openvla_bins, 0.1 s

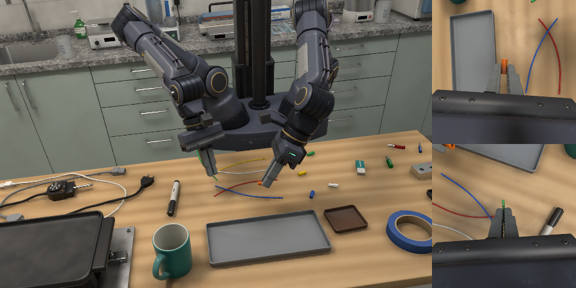R -12 72 940, 28 94 18, -86 33 -39, 3. L 127 91 879, -43 83 34, 3 -37 93, 10. Camera 1486, -7 -84 -55

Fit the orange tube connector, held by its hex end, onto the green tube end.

128 128 128 128 128 128 1 120 131 127 116 147 147 1
